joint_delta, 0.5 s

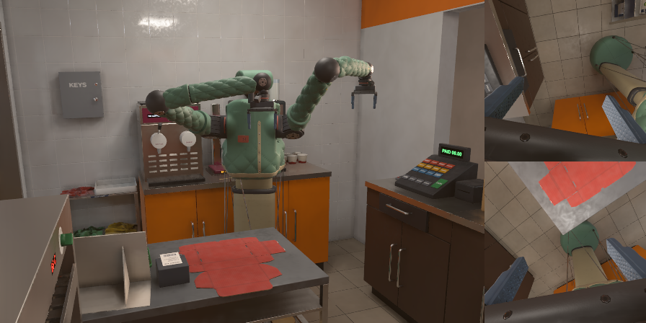R joints 109 22 -79 116 -66 98 -83, 537 81 564, 0 0 -100, 0 -100 0, 110. L joints 124 12 54 129 48 88 29, 80 650 620, 0 0 -100, 0 -100 0, 110. Torso joints 845. Base. Camera 2451 138 775, -98 -8 -19, -8 100 -2

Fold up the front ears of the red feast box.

R500498500499500500501500 L500501501499501499500500 B524392596
